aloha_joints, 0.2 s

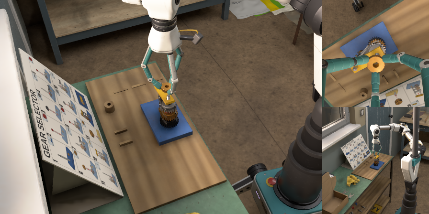R joints 111 35 -91 95 -76 97 -158, 514 -81 190, 0 0 -100, 79 62 0, 26, tips 0 -19 198, 18 10 199, -16 10 199. Torso joints 290. Base. Camera 675 654 911, -13 -67 -73, -97 23 -4
[1.945, 0.619, -1.596, 1.652, -1.325, 1.696, -2.760, 0.15, 0.000, -0.019, 0.198, 0.018, 0.010, 0.199, -0.016, 0.010, 0.199, 0.290, 0.000, 0.000, 0.000]

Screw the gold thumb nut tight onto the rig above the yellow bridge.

[1.928, 0.622, -1.598, 1.675, -1.339, 1.672, -2.743, 0.06, 0.000, -0.010, 0.196, 0.003, 0.001, 0.193, -0.002, 0.001, 0.194, 0.290, 0.000, 0.000, 0.000]
